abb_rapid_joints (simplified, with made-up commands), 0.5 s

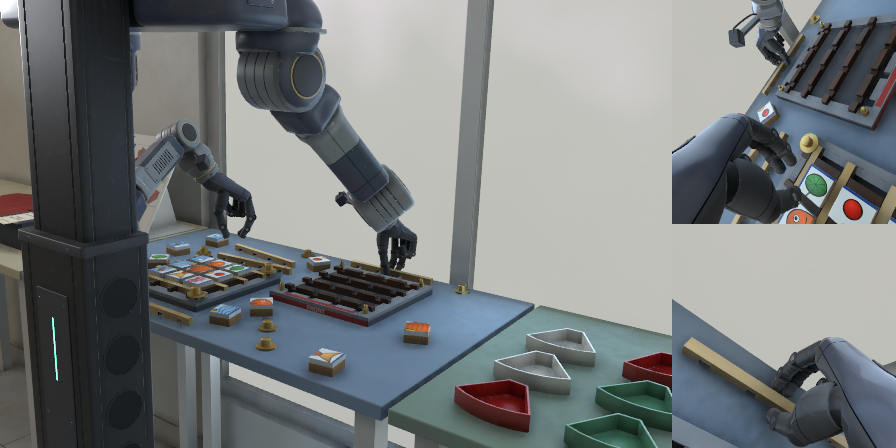R joints 6 48 -60 47 15 -51 46, 651 -61 19, 0 0 -100, 100 -1 0, 18, tips 15 31 124, 24 63 125, 7 64 125, -10 40 66, -21 39 59. L joints 56 -13 -41 125 18 -89 -43, 364 170 122, 0 0 -100, -87 50 0, 19, tips 14 -29 125, 24 -64 126, 7 -64 126, -10 -41 66, -21 -39 59. Torso joints 651. Base. Camera -691 -883 491, 78 58 -23, 60 -80 2
T_ROB_R: MoveAbsJ [6.3,48.3,-60.0,47.2,14.5,-50.9,46.3], v10, fine, tool0;
T_ROB_R: g_MoveTo 17.8;
T_ROB_R: Set_thumb [15.2,30.6,124.4];
T_ROB_R: Set_index [24.0,63.1,125.4];
T_ROB_R: Set_middle [6.6,63.6,125.4];
T_ROB_R: Set_ring [-10.1,40.3,66.0];
T_ROB_R: Set_little [-21.4,39.2,59.3];
T_ROB_L: MoveAbsJ [55.9,-12.6,-41.5,125.3,17.9,-89.2,-43.0], v10, fine, tool0;
T_ROB_L: g_MoveTo 19.2;
T_ROB_L: Set_thumb [14.4,-29.5,124.5];
T_ROB_L: Set_index [24.1,-63.7,125.5];
T_ROB_L: Set_middle [6.8,-63.6,125.7];
T_ROB_L: Set_ring [-9.7,-40.7,66.3];
T_ROB_L: Set_little [-21.5,-39.5,59.3];
Set_torso [651.5];
Set_base [0.0,0.0,0.0];

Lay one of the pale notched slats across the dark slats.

T_ROB_R: g_MoveTo 0.0;
T_ROB_R: Set_thumb [15.3,36.7,124.1];
T_ROB_R: Set_index [24.1,55.4,125.5];
T_ROB_R: Set_middle [6.6,55.3,125.5];
T_ROB_R: Set_ring [-10.2,40.2,65.6];
T_ROB_R: Set_little [-21.5,39.6,58.9];
T_ROB_L: g_MoveTo 18.7;
T_ROB_L: Set_thumb [14.5,-29.5,124.5];
T_ROB_L: Set_index [24.1,-63.8,125.5];
T_ROB_L: Set_middle [6.7,-63.4,125.6];
T_ROB_L: Set_ring [-9.7,-40.7,66.4];
T_ROB_L: Set_little [-21.2,-39.4,58.7];
Set_base [-0.1,0.1,0.0];
